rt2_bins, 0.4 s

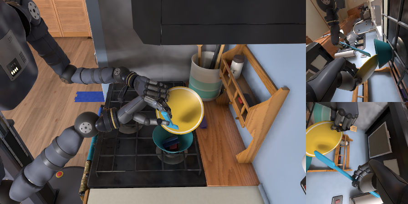R 590 -163 256, 92 -34 -21, 40 77 50, 2, tips 15 36 125, 24 53 125, 4 53 125, -13 51 120, -27 50 109. L 601 34 166, 96 -17 -24, 6 91 -41, 0, tips 17 -39 124, 22 -53 124, 3 -53 124, -12 -53 119, -27 -51 109. Camera 545 -605 711, 1 75 -66, 100 -2 0

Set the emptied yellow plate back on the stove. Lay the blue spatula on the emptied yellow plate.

0 127 121 132 132 131 128 255 129 128 128 128 128 128 128 128 128 128 127 127 128 128 128 129 131 130 120 132 126 255 128 128 128 128 132 126 128 128 128 128 128 128 128 128 128
